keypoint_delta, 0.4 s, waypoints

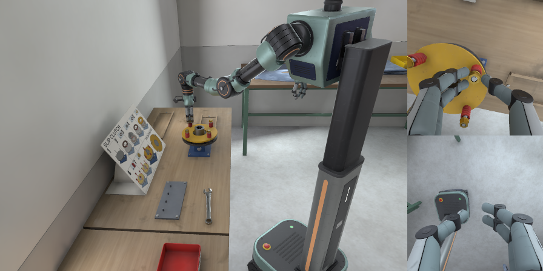R 538 659 1567, 0 100 0, 79 0 61, 22, tips 0 -20 145, 12 19 146, -12 19 147. L -106 698 1394, 1 100 -7, -5 7 100, 19, tips 0 19 145, 12 -17 147, -12 -17 147. Base. Camera 1699, -2 50 87, 100 4 0

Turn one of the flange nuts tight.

R500500500503500502496499497t500500500i500499499m500499499 L499499500501500491500501508t500498500i500505500m500508500 B500500500
